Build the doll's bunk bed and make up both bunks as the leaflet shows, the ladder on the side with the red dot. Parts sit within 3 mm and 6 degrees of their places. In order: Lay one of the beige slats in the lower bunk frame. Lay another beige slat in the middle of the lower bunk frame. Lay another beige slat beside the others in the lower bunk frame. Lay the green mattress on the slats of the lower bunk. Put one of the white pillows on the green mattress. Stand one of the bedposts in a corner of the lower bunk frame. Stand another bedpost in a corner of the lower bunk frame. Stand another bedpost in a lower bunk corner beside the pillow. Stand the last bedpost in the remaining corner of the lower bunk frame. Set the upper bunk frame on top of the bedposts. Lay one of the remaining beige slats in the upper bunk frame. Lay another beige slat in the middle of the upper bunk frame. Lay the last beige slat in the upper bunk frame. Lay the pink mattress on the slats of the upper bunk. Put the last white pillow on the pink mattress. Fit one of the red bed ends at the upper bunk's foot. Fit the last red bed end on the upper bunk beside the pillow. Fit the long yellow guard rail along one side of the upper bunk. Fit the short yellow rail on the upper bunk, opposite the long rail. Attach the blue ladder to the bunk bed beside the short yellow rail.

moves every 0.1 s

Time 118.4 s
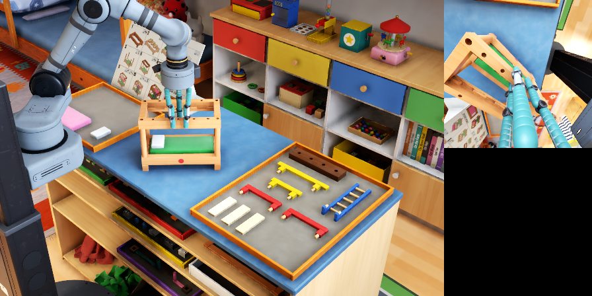C534 R465730631500600500504500400031e411633630

hold
hold
R500500500500500500510
R500501500500500500509
hold
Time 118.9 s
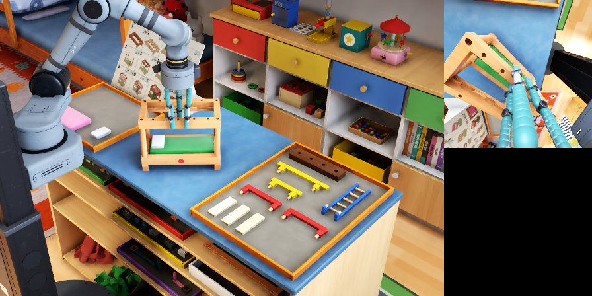C534 R465730631500600500504500400038e411633630

hold
hold
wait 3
R500488500
R501478499500499500516
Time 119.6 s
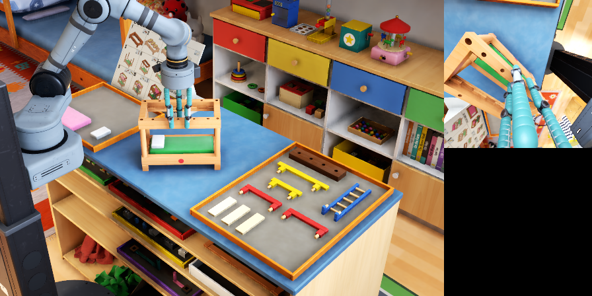C534 R465728631500600500504500400040e410633630

R507475490500497500500
R515480480500494501500
R525490470500491500500
R530500463500489500500
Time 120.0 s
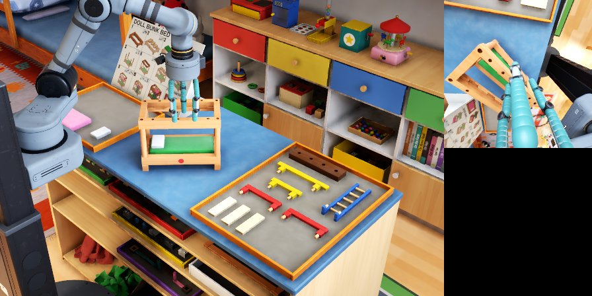C534 R471720624500600500513500401056e414632627

R531508460500488500500
R531515460500488500500
R529521463500488500500
R528525465500489499500e531519479
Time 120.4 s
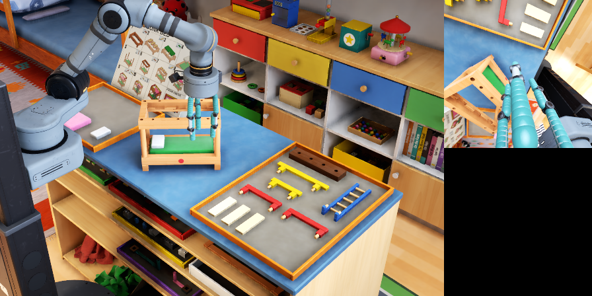C534 R485725607498600500531501405056e429637618

R527527466500490499500e529521479
R526528465500490499500e527521478
R527528465500489498500e527522477
R528528466500489498500
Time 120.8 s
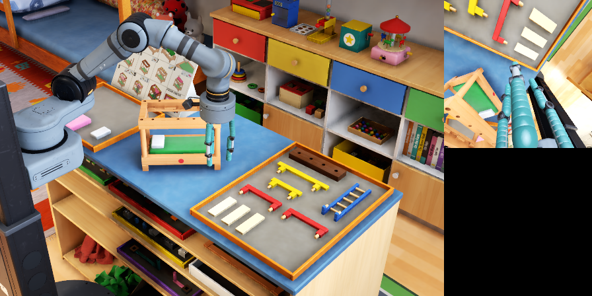C534 R496737591499600500546501411056e443647608

R527528466500490499500
R528528466500490499500
R528528466500489498500
R527528466499489498500
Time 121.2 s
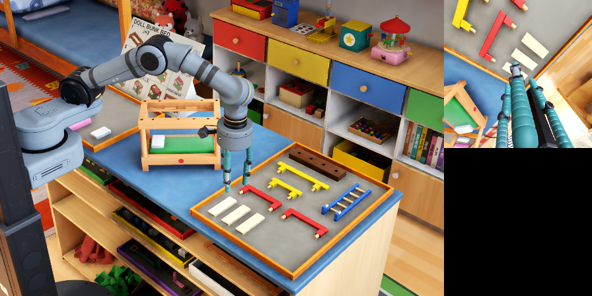C534 R508750577498600501560501420056e456658596

R527528466499490498500
R526527468500490498500
R521522474500492499500
R516515481500495499500
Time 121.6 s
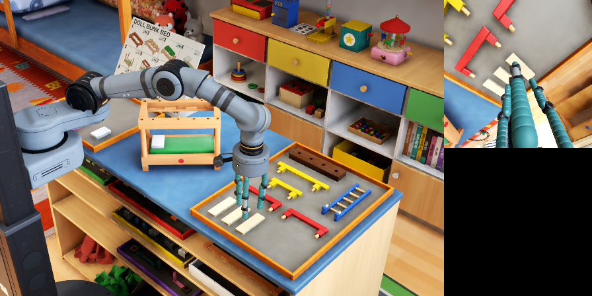C534 R517760564498600500570501428056e467670584

R510508490500497498500
R504503497
hold
hold
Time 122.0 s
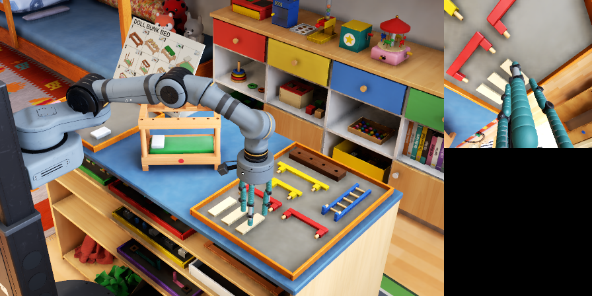C534 R521763560500600500572500431056e468673581

hold
R500512499
R500522498499500501500
R500521498
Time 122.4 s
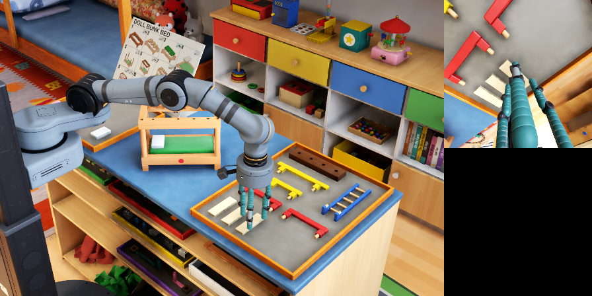C534 R521768560499600500572500431056e469675581

R500513500
R499506500e498507502
hold
hold
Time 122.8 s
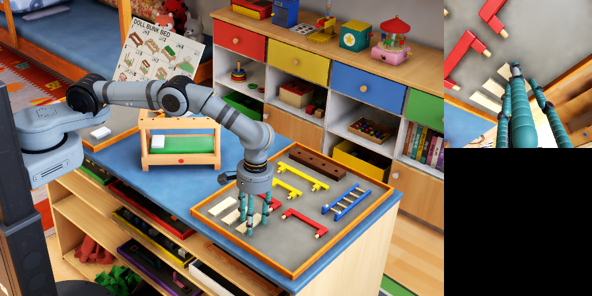C534 R520771560499600499572500431056e469679581

R501500500500500500478
hold
hold
hold
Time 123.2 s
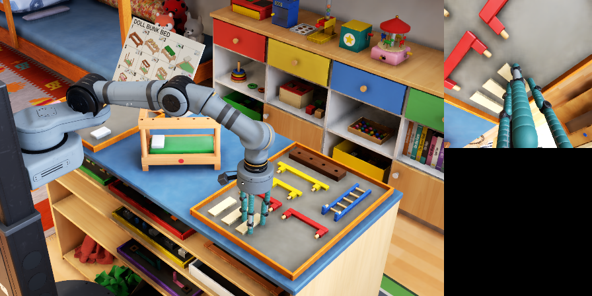C534 R521771560499600499572500431045e469679581

hold
hold
hold
hold
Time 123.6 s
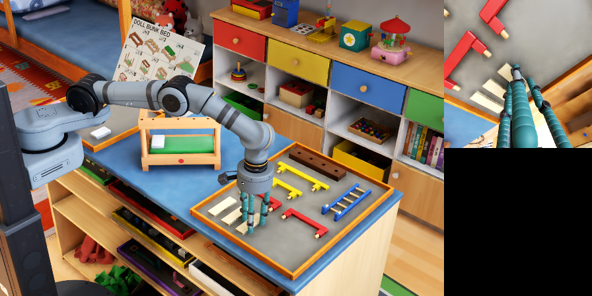C534 R521771560499600499572500431043e469679581

R499487500
R497473503500499500500
R487467515500496500500
R477468528500493500500
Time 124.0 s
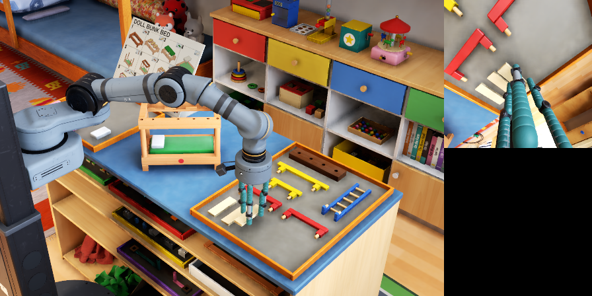C534 R518762562500600500574500433043e466671584

R472468536500491501500
R470468537500490501500
R470469536500490502500
R470470536500491502500
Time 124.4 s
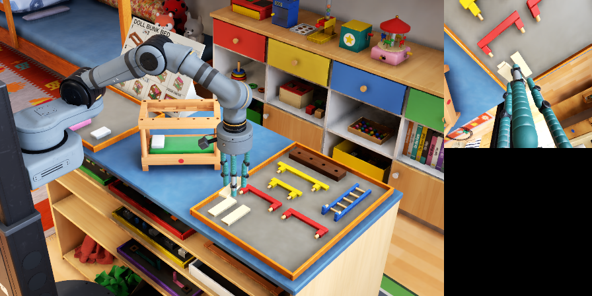C534 R506748578501600499583499444043e453654598

R470470537500491502500
R470469537500490502500
R469468537500490502500
R470469536501491501500
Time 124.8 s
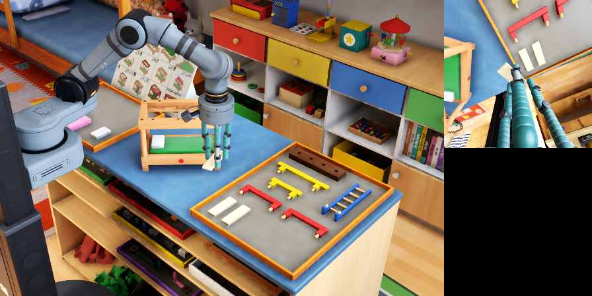C534 R493735593501600499590499456043e439641609

R470469536501491501500
R470470537500490502500
R469474538500490502500
R467480541500489501500e467487523
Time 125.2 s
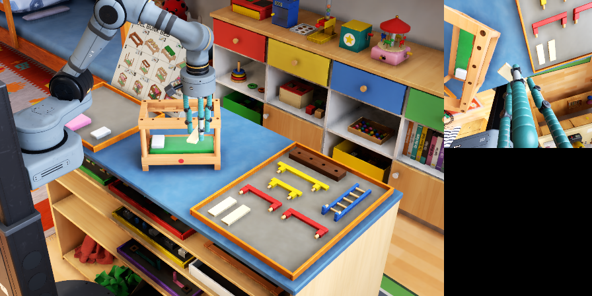C534 R480722609501600499595499470043e423632619

R465489543500489501500e466490523
R464496544500489501500e468491521
R465500543500489501500e468495520
R466500543501489501500e469494517
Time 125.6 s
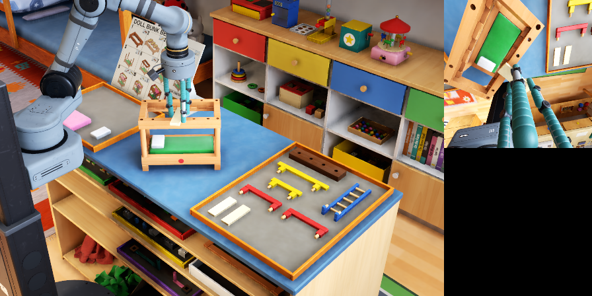C534 R465719628501600499599499486043e408628629

R464500543500489501500e470494516
R466501541500489501500
R475505531500492501500
R485509518501495500500
